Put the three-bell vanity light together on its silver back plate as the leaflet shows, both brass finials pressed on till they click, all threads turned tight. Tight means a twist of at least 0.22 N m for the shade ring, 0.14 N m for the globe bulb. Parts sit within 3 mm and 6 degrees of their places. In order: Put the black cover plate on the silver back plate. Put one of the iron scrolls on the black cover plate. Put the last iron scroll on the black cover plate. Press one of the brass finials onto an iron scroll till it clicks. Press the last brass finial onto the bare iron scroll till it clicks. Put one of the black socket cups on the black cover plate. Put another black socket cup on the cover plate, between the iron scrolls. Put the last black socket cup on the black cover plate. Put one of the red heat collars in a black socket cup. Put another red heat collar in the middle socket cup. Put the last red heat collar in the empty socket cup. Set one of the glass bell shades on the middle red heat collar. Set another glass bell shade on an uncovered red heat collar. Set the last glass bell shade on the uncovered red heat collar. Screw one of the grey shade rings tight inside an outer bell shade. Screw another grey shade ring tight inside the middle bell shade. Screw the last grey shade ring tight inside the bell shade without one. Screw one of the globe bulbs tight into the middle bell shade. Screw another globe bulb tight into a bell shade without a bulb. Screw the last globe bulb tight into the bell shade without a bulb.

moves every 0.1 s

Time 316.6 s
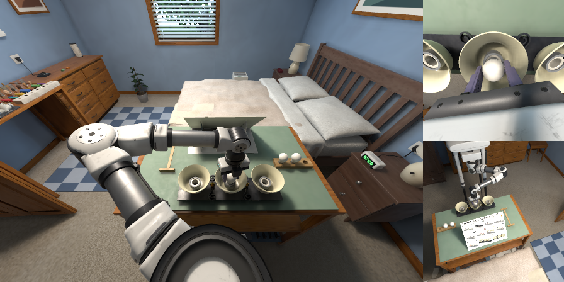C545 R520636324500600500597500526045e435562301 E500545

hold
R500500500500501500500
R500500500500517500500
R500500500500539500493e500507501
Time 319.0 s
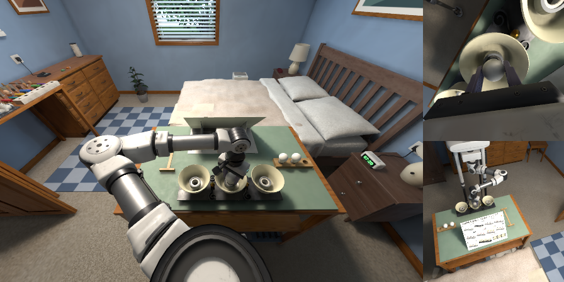C545 R520637324500600500427500568043e433572302 E500545

R500500501500542499500
R500500501500520500500
R500500501500505500500
hold
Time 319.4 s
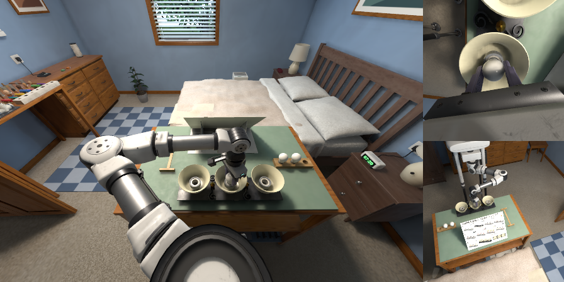C545 R520637324500600500457500590043e433573302 E500545

R500500501500500499510
hold
hold
R500500500500499500500
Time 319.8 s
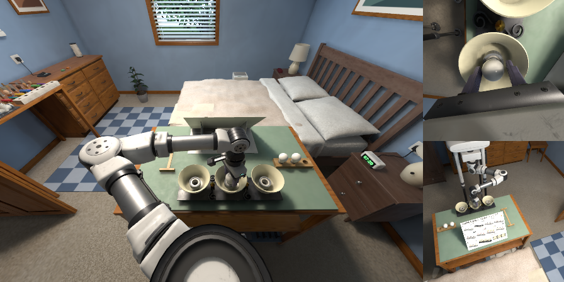C545 R520637324500600500458500591053e433573302 E500545

hold
R500500499500484500500
R500500500500462500500
R500500500500446500500
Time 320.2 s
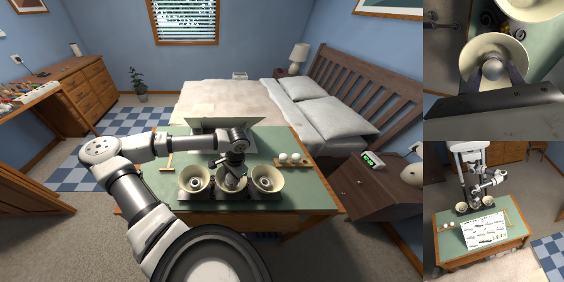C545 R520637324500600500437500578053e433572302 E500545

R500500500500442500500e500499500
R500500500499442500500
R500500500499442500500
R500500500500442500500
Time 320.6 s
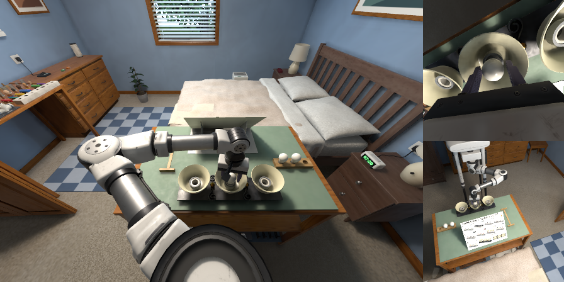C545 R520637324500600500400500508053e433571302 E500545

R500499500500442500500
R500499500500442500500
R500500500500442500500e500500500
R500501500500443500500
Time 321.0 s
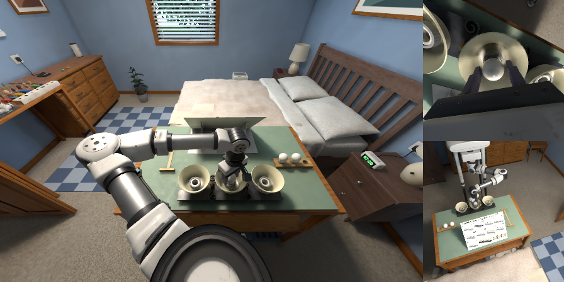C545 R520637324500600500426500433053e433570302 E500545

R500500500500442500500
R500500500500442500500
R500500500500442500500
R500500500500442500500
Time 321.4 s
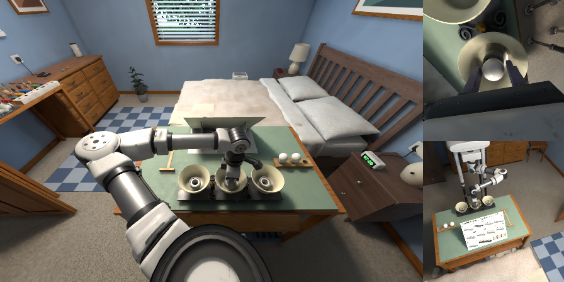C545 R520637324500600500498500400053e434568302 E500545

R500500500500442500500
R500500500500442500500
R500500500500442500500e500498500
R500500500500442500500
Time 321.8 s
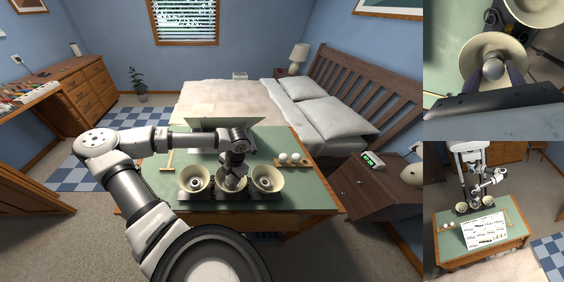C545 R520637324500600500572500430053e434566302 E500545

R500500500500443500500
R500500500500443500500
R501500500500443500500
R500500500500458500500
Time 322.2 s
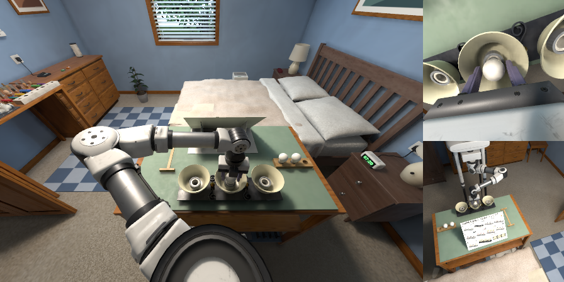C545 R520637324500600500600500503053e434564302 E500545

R500500500500480500500
hold
hold
R500500500500500500493
hold
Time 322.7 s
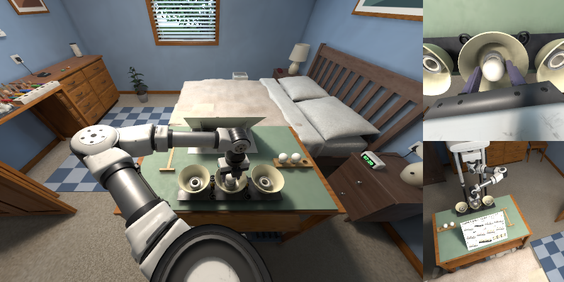C545 R520637324500600500598500521053e435563302 E500545

hold
R500500500500500500493
hold
R500500500500500500493
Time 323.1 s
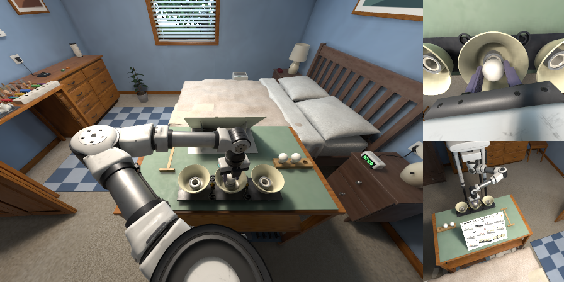C545 R520637324500600500598500521043e435563302 E500545

hold
hold
R500500500500501500500
R500500500500516500500
R500500500500537500500
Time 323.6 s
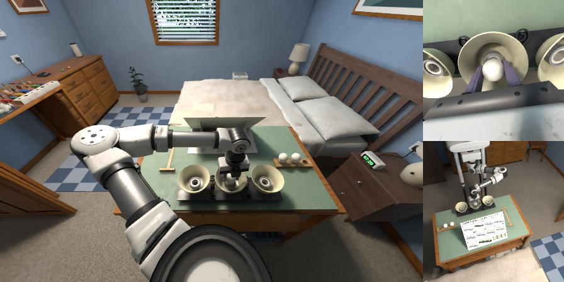C545 R520637324500600500600500507043e435563302 E500545

R500500500500552500500e498508500
R499500500500556500500
R499500500500556500500
R500500500500556500500
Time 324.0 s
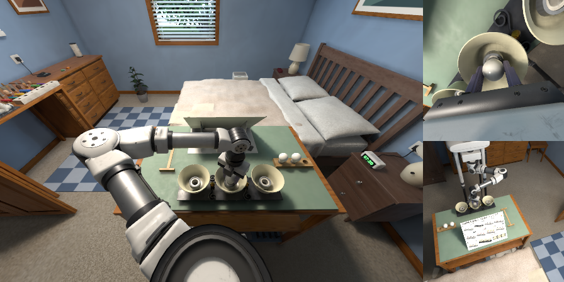C545 R520637324500600500576500435043e434566302 E500545

R500500500500557500500
R499500500500557500500
R499500500500557500500
R499500500500556500500
